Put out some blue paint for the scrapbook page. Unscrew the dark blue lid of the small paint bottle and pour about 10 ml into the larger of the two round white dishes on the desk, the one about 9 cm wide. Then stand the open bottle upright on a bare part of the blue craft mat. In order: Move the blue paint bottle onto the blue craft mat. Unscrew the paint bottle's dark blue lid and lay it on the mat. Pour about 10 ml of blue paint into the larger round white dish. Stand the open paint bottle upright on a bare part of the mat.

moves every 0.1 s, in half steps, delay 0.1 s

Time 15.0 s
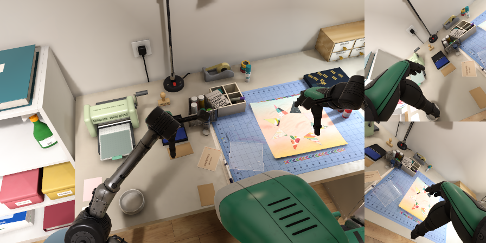C549 R583681400500600500478500598096t515488623i521606624m504606625r487607622l472604602e650688356 L479684388500600500521500402096t515512623i521394624m504394625r487393622l472396602e430684319

hold
R500492498 L502492498e500502508
R502476494502500500500e492496516 L502476494502500500500e502500520
R502456492e487486524 L502456492e507488524
R502444492e481476526 L502442492e511478524
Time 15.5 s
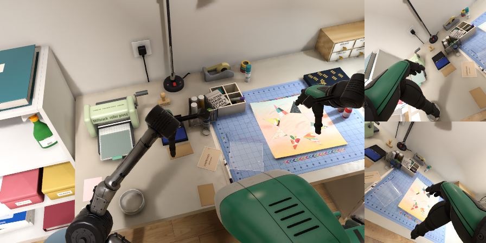C549 R583678399500600501478499598096t515488623i521606624m504606625r487607622l472604602e649687357 L479680387500600501521501402096t515512623i521394624m504394625r487393622l472396602e431685320

R502438494502500500500e480466518 L502440494500500502500e515470524
R502446498e484464510 L500446498e514468516
R500458502e492466502 L500458502e510470506
R498466502e494468500 L500466502500500500500e508472502
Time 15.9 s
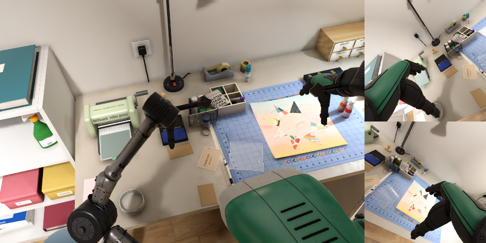C549 R583666398499600502478498598096t515488623i521606624m504606625r487607622l472604602e646681361 L479668386499600502521502402096t515512623i521394624m504394625r487393622l472396602e433679325

R498460502e492464498 L500462502e510470506
R500460502498500500500e494464496 L500462502e510472504
R500466502e494468496 L498466502498500500500e510476508
R498474504e496474498 L498474506e512482508
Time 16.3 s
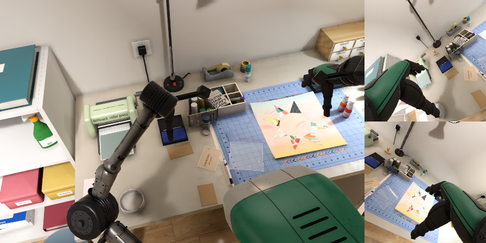C549 R583658399499600501478499598096t515488623i521606624m504606625r487607622l472604602e644674360 L479661386500600502521502402096t515512623i521394624m504394625r487393622l472396602e435673325

R498482506e500476494 L498484508e508484500
R498496506498500500500 L500498506498500500500
hold
hold
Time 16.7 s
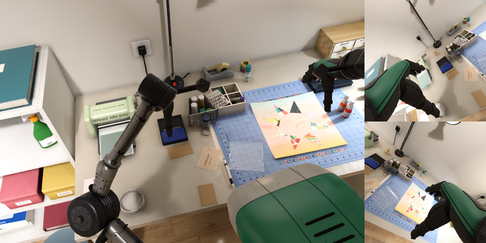C549 R583655399499600501478499598096t515488623i521606624m504606625r487607622l472604602e644669359 L479658387500600500521500402096t515512623i521394624m504394625r487393622l472396602e437669326

hold
hold
hold
hold
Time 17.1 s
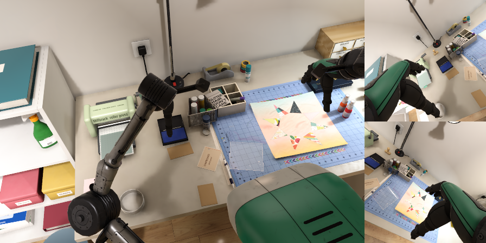C549 R582656400499600500478500598096t515488623i521606624m504606625r487607622l472604602e644670360 L479659388500600500521500402096t515512623i521394624m504394625r487393622l472396602e437670326

L500498500i501500500r500513502l500503502
Li502500500m501500500r500540494l502524507
Li502500500m502500500r502561468l506556494
L500498498r503550450l507560465
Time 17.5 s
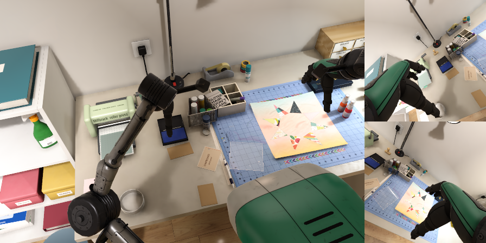C549 R582656400499600500478500598096t515488623i521606624m504606625r487607622l472604602e644670360 L479659388500600500521500402096t515512623i522395624m505394625r487423620l473412609e437670326

Lr502524457l504537454
Lr501505479l501509465
hold
Lr500499495l501499496
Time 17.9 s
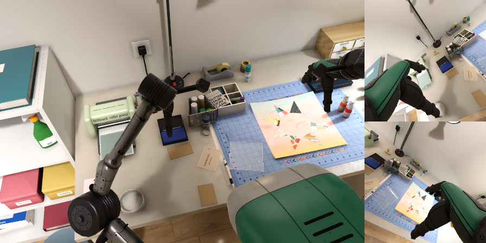C549 R582656400499600500478500598096t515488623i521606624m504606625r487607622l472604602e644670360 L479659387500600500521500402096t515512623i523394624m506394625r490461571l478462562e437670326

Ll501499498
Ri501500500r500487501l500497502 Lr500500498
Ri502500500m501500500r500460494l502476507 Lr500500499
Ri502500500m502500500r502439468l506444494 Lr500500499
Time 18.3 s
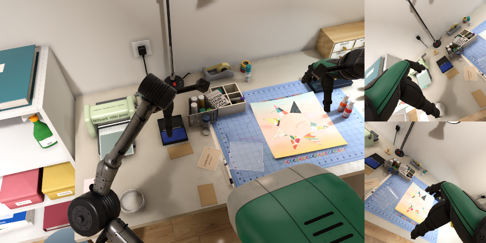C549 R582656400499600500478500598096t515488623i522605624m504606625r487598622l472602604e644670360 L479659387500600500521500402096t515512623i523394624m506394625r490460567l479461559e437670326

Rm502500500r503450451l507440465
Rr502476457l504463454
Rr501495479l501492468
Rl500501486
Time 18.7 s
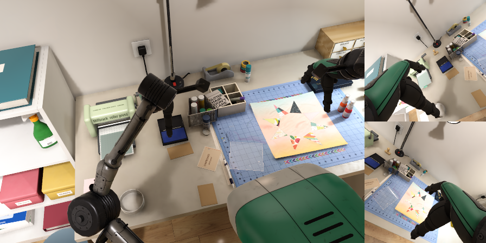C549 R582656400499600500478500598096t515488623i523606624m506606625r490539573l478537568e644670360 L479659387500600500521500402096t515512623i523394624m506394625r490460567l479461559e437670326

Rr500501495l501501494 Lt500499500i501503501m500501500
L502506504502498498500t500494501i501510501m500507500
Rr500500498 L506518512502494496500t500488501i500514501m500512500e494504494
Rr500500499 L511536524502488490500t500486501i500512500m500512500
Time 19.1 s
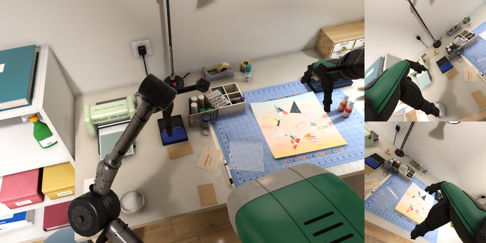C549 R582656400499600500478500598096t515488623i523606624m506606625r490540567l479539560e644670360 L480660388501600501522501402093t515508624i524402626m506398625r490460566l479461559e437670326

L515554536504482486500t500488500i500511500m500512500
L519572546506478482500t500489500i500511500m500512500
L523584553508474480500t500488500i500511500m500512500
L523590557509472478500t500494500i500504500m500510500
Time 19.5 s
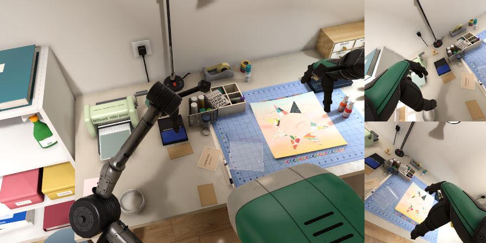C549 R582656400499600500478500598096t515488623i523606624m506606625r490540567l479539559e644670360 L483671396511599504534500406061t515492624i524417626m506414625r490460566l479461559e436675326

L525592557511472478500t500496500i500504500m500505500
L525588553513472478500t500497500m500503500
L523582551515470478500t500496500e500544502
L521578547515470478500t500495500i500503500m500504500r500500499
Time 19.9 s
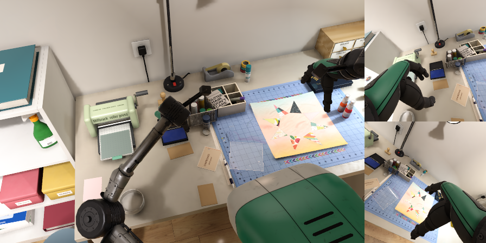C549 R582656400499600500478500598096t515488623i523606624m506606625r490540567l479539559e644670360 L489689408524596515552500414049t515486624i524422626m506422625r490460566l479461559e436686328

L521574544518470480500t500501500i500500499m501501500
L521572540518472480500t499500500i500499500
L521568540520472480500t500501500i500499500
L519566538522472481500t500499500m500499500
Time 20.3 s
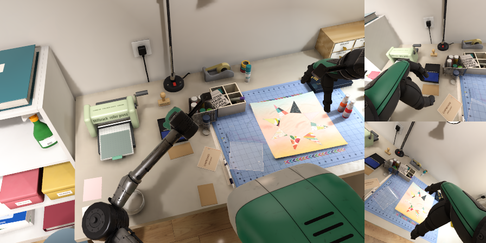C549 R582656400499600500478500598096t515488623i523606624m506606625r490540567l479539559e644670360 L493702416533590529566500425046t515484624i524423625m507424625r490460566l479461559e437694329

L519564536522472481500
L519562534524472483500e514540506
L519560534524472483500e518538508
L519558532526472485500
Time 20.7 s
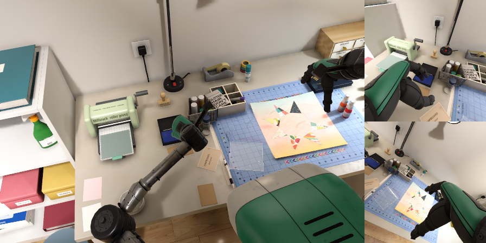C549 R582656400499600500478500598096t515488623i523606624m506606625r490540567l479539559e644670360 L497715424537580548579500439046t515484624i524423625m507423625r490460566l479461559e440703330

L519558532526472485500
L519560534526472487500
L521562538524472489500
L525564541524470491500e559542527
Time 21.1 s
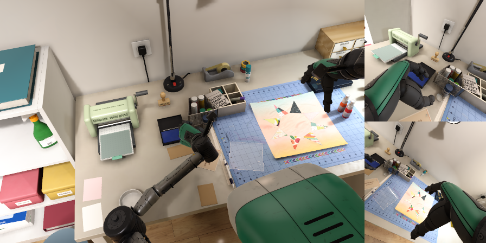C549 R582656400499600500478500598096t515488623i523606624m506606625r490540567l479539559e644670360 L501728433532564570591500458046t515484624i524423625m507423625r490460566l479461559e445712332

L527566545522468491500e571538530
L529562549518468496500e583530536
L529558549510470498500e593520538
L525544541506476500500e583510534
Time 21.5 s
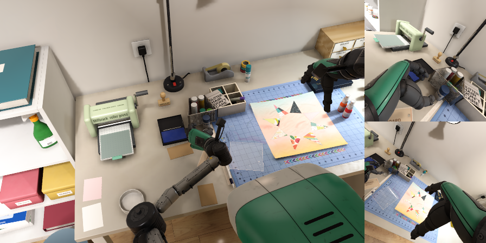C549 R582656400499600500478500598096t515488623i523606624m506606625r490540567l479539559e644670360 L506740443519553583598500478046t515484624i524423625m507423625r490460566l479461559e459720338

L519530532502482500500
L510516518500490500500
hold
hold
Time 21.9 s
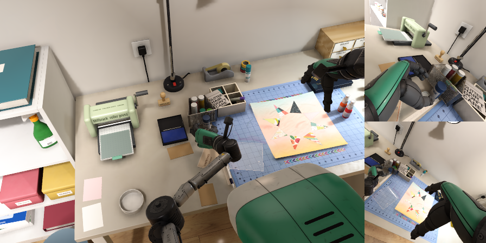C549 R583656400499600500478500598096t515488623i523606624m506606625r490540567l479539559e644670360 L510746448510552585599500489046t515484624i524423625m507423625r490460566l479461559e473721343

hold
hold
L502506510500496500500
L505512522500490500500
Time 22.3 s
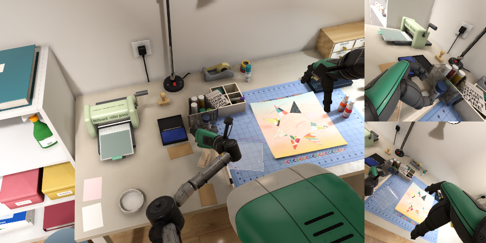C549 R582656400499600500478500598096t515488623i523606624m506606625r490540567l479539559e644670360 L509746448510552585599500489046t515484624i524423625m507423625r490460566l479461559e473721343

L511520536500486500500
L513524542500484500500e581478524
L511522538500486500500e577470522
L505516534500490500500e566474514
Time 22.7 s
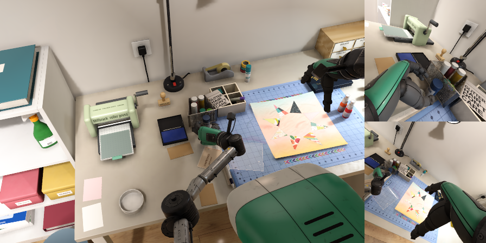C549 R583656400499600500478500598096t515488623i523606624m506606625r490540567l479539559e644670360 L511751456502552585600500498046t515484624i524423625m507423625r490460566l479461559e484720347

L501514528e552484509
L499512522e540490503
L498506512e522492501
hold
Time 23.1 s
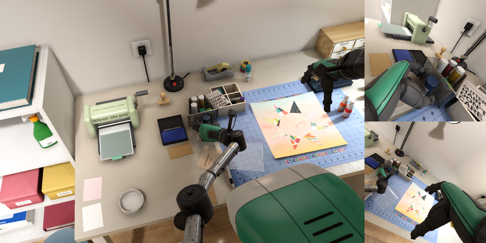C549 R582656400499600500478500598096t515488623i523606624m506606625r490540567l479539559e644670360 L512754461499552585600500501046t515484624i524423625m507423625r490460566l479461559e496716349

hold
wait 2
Lt500495500i500505500m500505500
hold
Lt500495500i500505500m500505500
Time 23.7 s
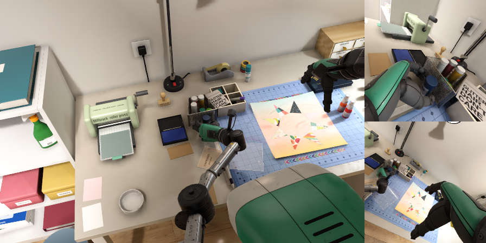C549 R582656400499600500478500598096t515488623i523606624m506606625r490540567l479539559e644670360 L512754461499552585600500501044t515483624i524424625m507424625r490460566l479461559e497715349

Lt500496500i500505500m500505500
Lt500496500i500505500m500505500
Lt500496500i500505500m500505500
Lt500496500i500505500m500505500
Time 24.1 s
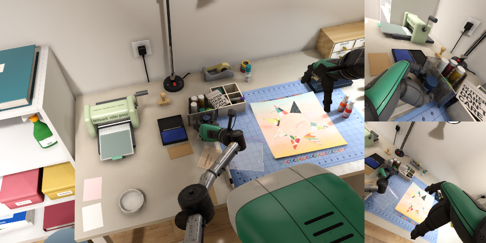C549 R582656400499600500478500598096t515488623i523606624m506606625r490540567l479539559e644670360 L512754461499552585600500501031t515477625i524431625m507431625r490460566l479461559e497715349

Lt500495500i500505500m500505500
Lt500500499i500500499m500503500
Lt500494499i499503499m500502499
Lt501488497i499505499m499504498r500500497l500500498
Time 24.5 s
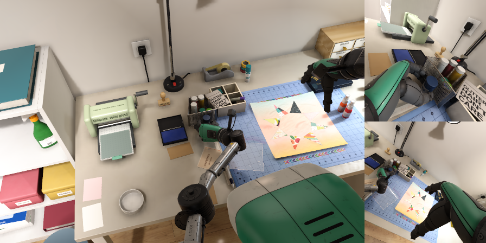C549 R582656400499600500478500598096t515488623i523606624m506606625r490540567l479539559e644670360 L511754461499552585600500501026t515476625i524434626m507435626r490460566l479461559e497715349

Lt501483496i499507498m499506497
Lt501485496i499507498r500500497l501500497
Lt501485496i499508498m500507497r500500497
Ll501499498
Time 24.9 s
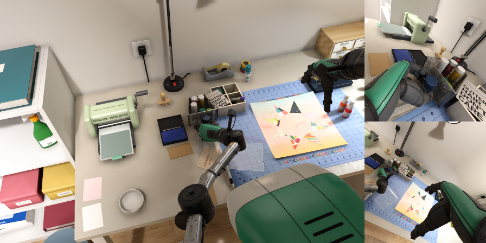C549 R582656400499600500478500598096t515488623i523606624m506606625r490540567l479539559e644670360 L512754461499552585600500501024t515474624i524434625m506435625r490460563l479461557e497715349

Lm500507498r500500497l500500498
hold
R500500500500502500500t500503501i500494501m500497500 Lr500499497l500500498
R498508506500506500500t500508501i500489501m500492500 L500494498
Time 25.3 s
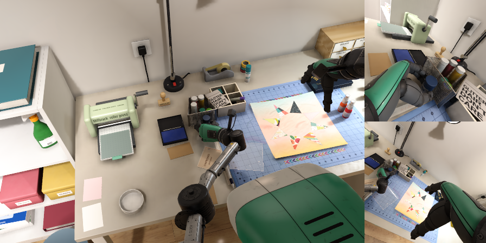C549 R582656400499600500478500598096t515488623i523606624m506606625r490540567l479539559e644670360 L512754461499552585600500501024t515474624i524434625m506435625r490460560l479460554e497715349

R496516512500512498500t500512501i501486501m500488500e506498494 L500486496
R492526520500520498500t500512500i501488500m500488500e506496494 L500478494r500499498l500499498
R491532524502526500500t500511500i500489500m500488500e502490494 L502470492
R487542532500532500500t500512500i500489500m500488500e502490494 L502462488502500500500e468484507
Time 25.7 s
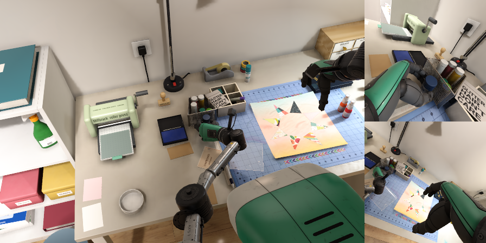C549 R582658402500600500483500599081t515498624i524592626m506596625r490540567l479539559e644669359 L511752461499552585600500501024t515474624i524434625m506435625r490459558l479460553e495715349

R485550538500536500500t500514500i500488500m500488500e496482496 L504458488r499499499l500499499
R483552540500540500500t500512500i500495500m500489500e494482498 L510456486502504500500
R483554540502540500500t500504500i500496500m500495500e488482502 L524460481502508500500
R483552542502540500500t500502500m500496500e484476502 L538464481506512500500
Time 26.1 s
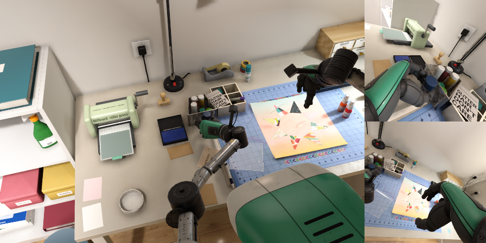C549 R579668409500600500510500600048t515515624i524577626m506579625r490540567l479539559e644666359 L513744458500551586600500500024t515474624i524434625m506435625r490458556l478458551e488712350

R483552542502540500500t500501500i500497500r500500499e476474507 L550470481508514500500
R483554540502542500500t500511499i499493499m500494499r500500497l500500498e466480515 L557478479508518500500
R485554540500540500500t500501500i500499500m500499500r500500499l500500501e462482517 L559480479508518500500
R485554540500540500500t500499500i500502500l500500501e458484519 L559486479506516500500
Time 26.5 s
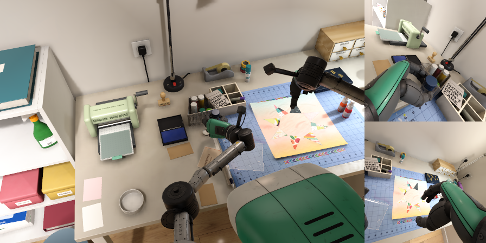C549 R576679418500600501538500593040t515519624i524573625m506575625r490540566l479539559e639662360 L522737454508547588600500491024t515474624i524434625m506435625r490458556l478458551e485712350

R485552542502540500500e454482517 L562492480504516500500e510512496
R483554540502540500500e449490523 L563500478502514500500e516508498
R483554540500540500500e445494523 L561510478500512500500e520504502
R483554542500540500500e439494524 L560514481498510500500e526500501
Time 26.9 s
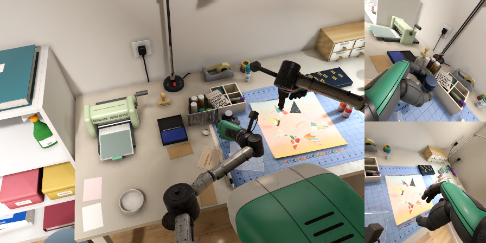C549 R573690427500600501562500578042t515518624i524575625m506575625r490540566l479539560e630659364 L534736450518545588598500480024t515474624i524434625m506435625r490458556l478458551e486714349

R483554542502540500500e437502524 L558524481494508500500e532506499
R483552540502540500500 L556528481494506502500e538508499
R485554540500540500500 L556530481492506502500
R485554542500540500500 L550528485494504502500
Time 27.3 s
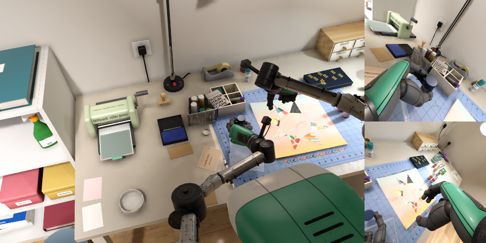C549 R570700434500600501579500561042t515518624i524575625m506575625r490540566l479539560e617660369 L545739446522547586597500475024t515474624i524434625m506435625r490458556l478458551e492714349

R485554540500540500500 L542524487494504500500
R483556538502540500500 L532524489496502500500
R481558536502540500500 L522526491496502500500
R477566527500536498500 L512524496
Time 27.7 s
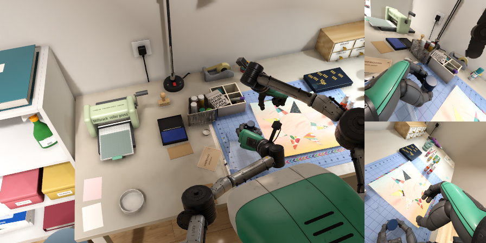C549 R566712444500600500594500533042t515518624i524575625m506575625r490540566l479539560e602667374 L555746443524551583596500472024t515474624i524434625m506435625r490458556l478458551e499716348

R474568513500528500500 L504520498
R472566495502516500500 L502516498
R474556483 L500516498
R479544478e500512504 L500514498
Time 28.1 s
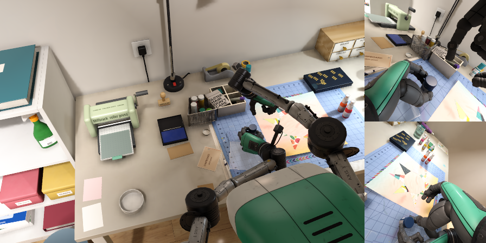C549 R561726447500600500599500513042t515518624i524575625m506575625r490540566l479539560e588677375 L557751442525552582596499471024t515474624i524434625m506435625r490458556l478458551e501718347

R486532484e500504502 L500512498
R492518490500502500500 L500506500
hold
hold
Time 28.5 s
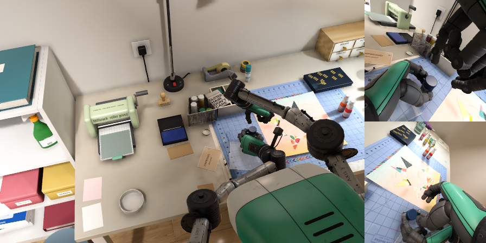C549 R558733444500600500599499513042t515518624i524575625m506575625r490540566l479539560e588679376 L557753442525552582596500471024t515474624i524434625m506435625r490458556l478458551e502719346

hold
hold
R500498500
Lt500493499i500504499m500504499
Lt499500500i500501500m500501500
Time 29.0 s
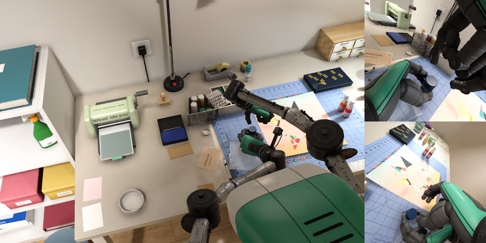C549 R558733443500600500599500512042t515518624i524575625m506575625r490540566l479539560e588679376 L557753442525552582596500471024t515474624i524434625m506435625r490458556l478458551e502719347

Lt500501500i500499500m500499500
Lt500501500i500498500m500498500
Lt500501500i500497500m500497500
Lt500502500i500497500m500497500
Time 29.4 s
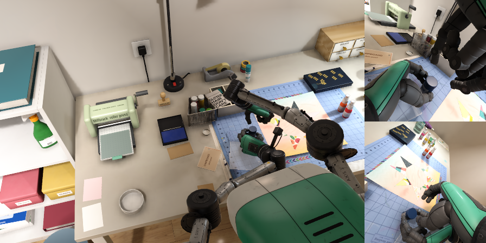C549 R558733444500600500599500512042t515518624i524575625m506575625r490540566l479539560e588679376 L557753442525552582596500471028t515476625i524433626m506434626r490458556l478458551e502719347

Lt500503500i500497500m500497500
Lt500501500i500497500m500496500r500502503l500501501
Lr500501506l501502505
Lr500501505l500501504
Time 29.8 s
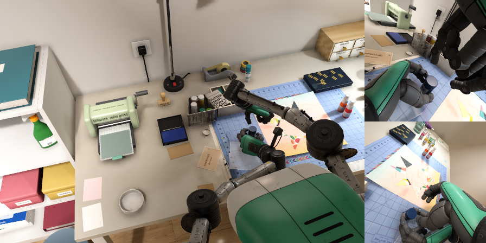C549 R558733444500600500599500512042t515518624i524575625m506575625r490540566l479539560e588679376 L557753442525552582596500471034t514478625i524429626m506430626r490459556l478458551e502719347

Ll501502504
Lr500500502l501501504
L500500498r500500502l501501504
L502502498500500502500r500500502
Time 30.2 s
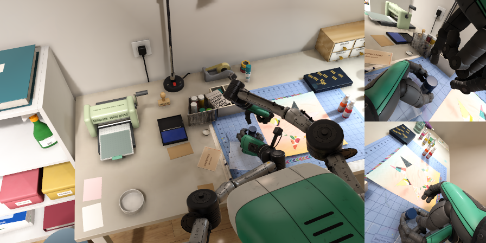C549 R558733444500600500599500512042t515518624i524575625m506575625r490540566l479539560e588679376 L557753442525552582596500471035t515478625i524428626m506428626r490460562l479461557e502719347

L502504498r500500502
Lr500500502
Lr500500502
hold
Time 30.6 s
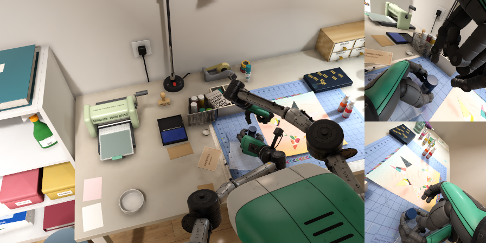C549 R558733444500600500599500512042t515518624i524575625m506575625r490540566l479539560e588679376 L557754442524552582596501471035t515478625i524428626m506428626r490460565l479461559e502719346

hold
L500504500t500494500i500506500m500506500
L498508500
Lt500495500i500506500m500506500
Lt500500499i500501500m500506500
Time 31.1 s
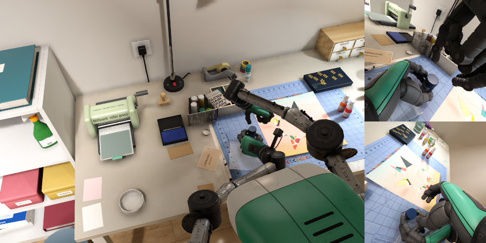C549 R558733443500600500599500512042t515518624i524575625m506575625r490540566l479539560e588679376 L557755442524552582596500471027t515474625i524432626m506433626r490460566l479461559e503719346

Lt501491498i499505499m500504498
Lt502476492i498512496m499510495r500500498l500499498
Lt503464486i497518494m499515492r500500497l501500497
Lt504462484i497519493m499517492l501500497
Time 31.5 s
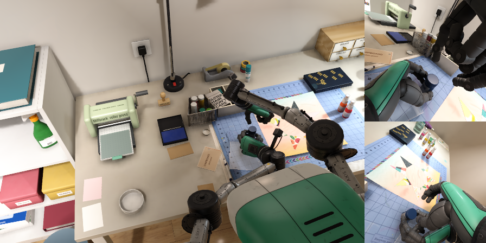C549 R558733443500600500599500512042t515518624i524575625m506575625r490540566l479539560e588679376 L557755442524552582596500471024t515473624i524434626m506434625r490460565l479461559e503719346

Lr500500497l501499497
Lr500500497l501500498
Li498519493l500500498
Lt503464484r500499497l500500498
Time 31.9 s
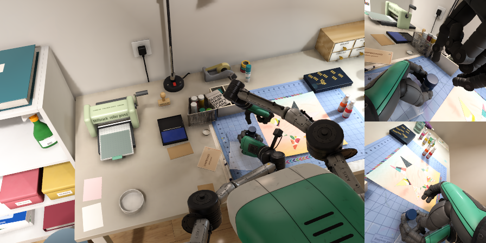C549 R558733443500600500599500512042t515518624i524575625m506575625r490540566l479539560e588679376 L557755442524552582596501471022t515472624i523434625m506435625r490460561l479461555e503719346

hold
R498504500 Lr500499497l500499498
R496514500 L500504500
R490530502
R486542502 Lr500499499l500499499
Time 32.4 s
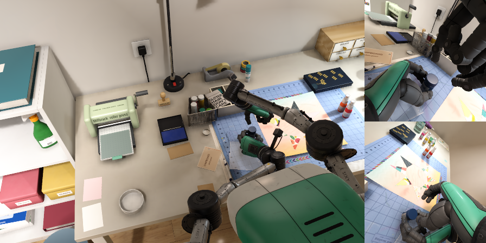C549 R557734444500600500599500512042t515518624i524575625m506575625r490540566l479539560e587679376 L557755442524552582596500471022t515472624i524434625m506435625r490459558l479460552e503719346

R486546502
R492542502
R496534502 Lr500499499
R500528502
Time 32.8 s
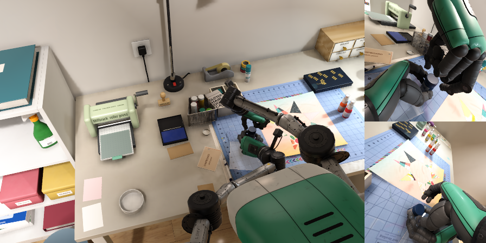C549 R555743444500600500599500512042t515518624i524575625m506575625r490540566l479539560e583685375 L557755442524552582596501471022t516472624i524434625m506435625r490458557l478459551e503719346

R500518502
R500512500
hold
hold
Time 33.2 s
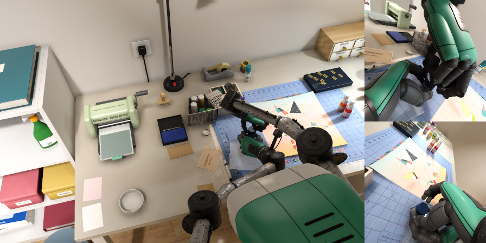C549 R555746444500600501599500512041t515519624i524575625m506575625r490540566l479539560e583687375 L557755442524552582596500471022t516472624i524434625m506435625r490457556l478459551e503720346

R500498500t501501500i500499500m500499500
R500490500500494498500t501507499i500496499m500496499r500501499l500500499
R500488500500472498500t500502500i500499500m500499500r500501500l501500500 Lt501464484m499516493
R500492500500448500500t500507499i500496499m500496499r500500499l500500499
